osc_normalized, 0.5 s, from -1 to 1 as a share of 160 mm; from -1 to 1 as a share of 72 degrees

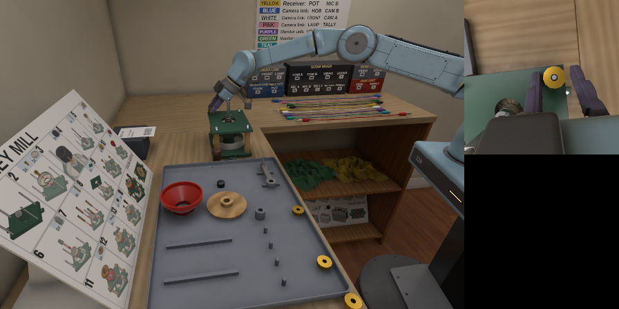R 856 -164 118, 59 18 -79, 30 -96 1, 36. Camera 710 713 451, 8 -86 -50, -100 -9 0

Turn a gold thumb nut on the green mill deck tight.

[-0.013, -0.009, 0.002, 0.003, -0.001, 0.081, 0.44]
